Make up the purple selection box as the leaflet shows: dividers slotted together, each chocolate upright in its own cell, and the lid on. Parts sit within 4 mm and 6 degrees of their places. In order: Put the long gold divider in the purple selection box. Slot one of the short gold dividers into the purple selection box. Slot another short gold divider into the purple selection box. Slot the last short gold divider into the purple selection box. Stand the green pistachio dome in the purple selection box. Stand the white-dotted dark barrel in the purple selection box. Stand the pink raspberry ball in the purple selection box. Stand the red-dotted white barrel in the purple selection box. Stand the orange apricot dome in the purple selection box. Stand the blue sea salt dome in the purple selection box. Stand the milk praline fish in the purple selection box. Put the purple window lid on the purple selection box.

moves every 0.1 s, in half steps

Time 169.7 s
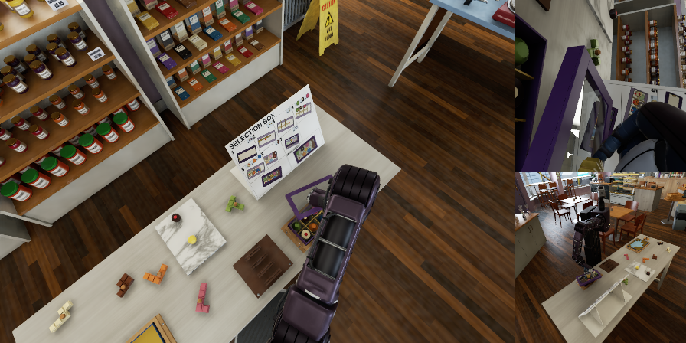C564 R540723328501579562400497505015t512519604i513556606m505538553r491536547l482535543e543625298

R502526424500462500500
R501526432500468500500
R502522446500476500500
R503514464500484500500t501516496i502484495
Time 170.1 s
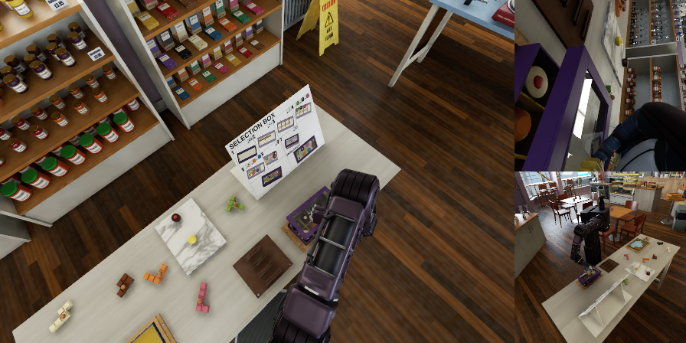C564 R541728316487578561401497484015t512519604i513556606m505538553r491536547l482535543e545632299

R501506482t501511498i501490497
Rt501509498i501491498
hold
hold
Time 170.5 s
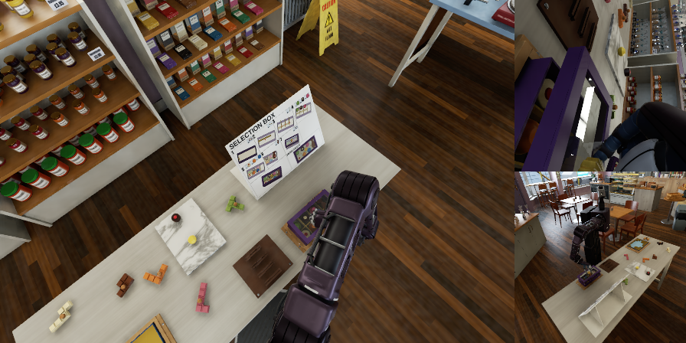C564 R541729313485578560402496480016t512519604i513556606m505538553r491536547l482535543e545633299

hold
hold
R496500500
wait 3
R498514498500496500500
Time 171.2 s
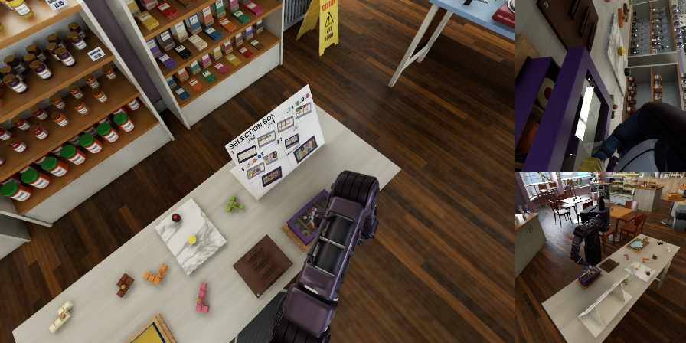C564 R541729314485578560402496480016t512519604i513557606m505538553r491536547l482535543e545633299

R498526498500494500500
R498530498
R500524500
R498520498
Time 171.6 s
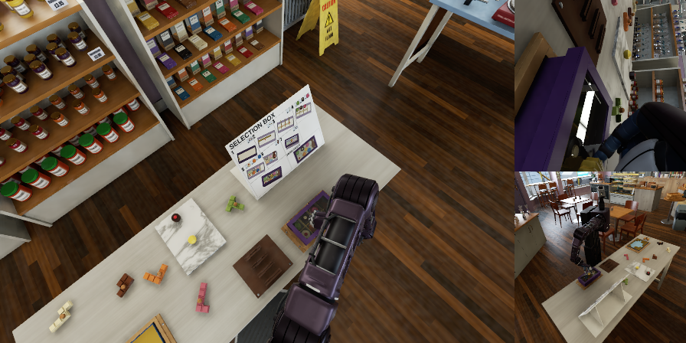C564 R541735314483578560403496478016t512519604i513556606m505538553r491536547l482535543e547637299

R498518498
R498516498
R498516500
hold
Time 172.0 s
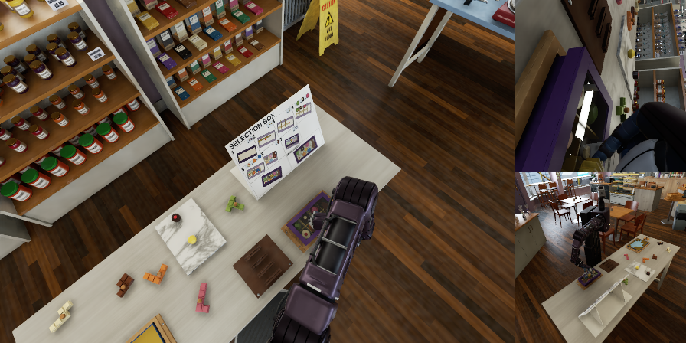C564 R541738314483578560403496478016t511519604i513556606m505538553r491536547l482535543e548641299

R498504498
Rt502511498i502489497
Rt502513497i502487496
Rt502515497i502485496
Rt501507499i501493499
Rt501500500i500501500
Rt500497500i500502500
Rt500496500i500504500
